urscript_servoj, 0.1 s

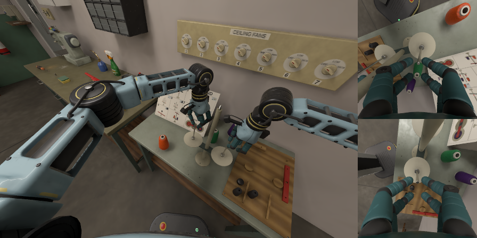R joints 91 65 -88 126 -88 85 -100, 399 -196 255, 5 11 -99, 95 -32 1, 15, tips 19 -15 131, 19 16 131, -19 16 131, -19 -16 131. L joints 93 3 -91 66 -81 87 104, 500 -57 259, -6 -10 -99, 74 66 -11, 15, tips 19 16 131, 19 -16 131, -19 -16 131, -19 16 131. Torso joints 701. Base. Camera 133 5 672, 68 6 -73, 8 -100 0
servoj([1.5819, 1.1315, -1.5328, 2.1984, -1.5343, 1.4802, -1.7466]) # right
rq_move(221) # right
set_thumb([0.019, -0.015, 0.131]) # right
set_index([0.019, 0.016, 0.131]) # right
set_middle([-0.019, 0.016, 0.131]) # right
set_ring([-0.019, -0.016, 0.131]) # right
servoj([1.6284, 0.0543, -1.5948, 1.1443, -1.4091, 1.5126, 1.8179]) # left
rq_move(220) # left
set_thumb([0.019, 0.016, 0.131]) # left
set_index([0.019, -0.016, 0.131]) # left
set_middle([-0.019, -0.016, 0.131]) # left
set_ring([-0.019, 0.016, 0.131]) # left
set_torso([0.701])
set_base([0.000, 0.000, 0.0000])

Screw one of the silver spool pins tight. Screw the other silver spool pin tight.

servoj([1.5632, 1.1060, -1.5120, 2.1559, -1.5420, 1.4904, -2.3890]) # right
set_thumb([0.019, -0.016, 0.131]) # right
set_index([0.019, 0.015, 0.131]) # right
servoj([1.6410, 0.0773, -1.6187, 1.1473, -1.3857, 1.5007, 2.4242]) # left
rq_move(219) # left
set_thumb([0.019, 0.017, 0.131]) # left
set_base([0.000, 0.000, -0.0002])
